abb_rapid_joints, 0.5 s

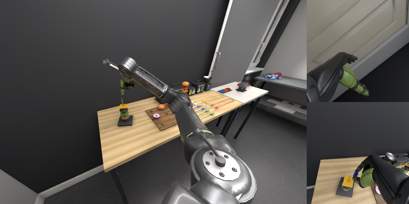R joints 78 53 -46 90 44 -99 80, 589 -394 243, 30 19 -93, 57 -82 2, 3, tips 15 32 124, 16 57 126, 7 43 70, -10 41 62, -21 40 56. L joints 61 30 -9 140 -4 -103 109, 453 289 475, 96 -25 12, -23 -96 -16, 96, tips 15 12 123, 21 -106 124, 4 -106 125, -13 -107 122, -28 -104 102. Torso joints 376. Base. Head -50 31. Camera 80 -70 518, 55 -66 -52, -77 -64 0
T_ROB_R: MoveAbsJ [78.3,53.2,-46.1,90.5,44.3,-98.8,79.8], vmax, fine, tool0;
T_ROB_R: g_MoveTo 2.7;
T_ROB_R: Set_thumb [14.8,32.4,124.1];
T_ROB_R: Set_index [15.9,56.9,125.6];
T_ROB_R: Set_middle [6.7,43.4,69.8];
T_ROB_R: Set_ring [-9.9,41.2,62.1];
T_ROB_R: Set_little [-21.0,40.1,56.3];
T_ROB_L: MoveAbsJ [60.5,30.3,-9.5,140.4,-4.4,-102.7,108.6], vmax, fine, tool0;
T_ROB_L: g_MoveTo 96.0;
T_ROB_L: Set_thumb [15.0,12.0,123.1];
T_ROB_L: Set_index [21.1,-105.7,124.2];
T_ROB_L: Set_middle [3.9,-106.2,125.3];
T_ROB_L: Set_ring [-12.6,-106.9,121.5];
T_ROB_L: Set_little [-28.2,-104.4,102.2];
Set_torso [376.0];
Set_base [0.0,0.0,0.0];
Set_head [-50.3,31.1];

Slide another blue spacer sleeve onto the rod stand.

T_ROB_R: MoveAbsJ [76.1,51.7,-47.0,89.8,42.5,-96.7,81.4], vmax, fine, tool0;
T_ROB_R: g_MoveTo 0.0;
T_ROB_R: Set_thumb [15.0,35.5,123.5];
T_ROB_R: Set_index [16.1,54.0,124.8];
T_ROB_R: Set_middle [6.7,43.2,70.4];
T_ROB_R: Set_ring [-9.9,41.4,62.0];
T_ROB_R: Set_little [-20.6,39.6,56.3];
Set_base [-0.1,-0.1,0.0];
Set_head [-50.1,31.2];
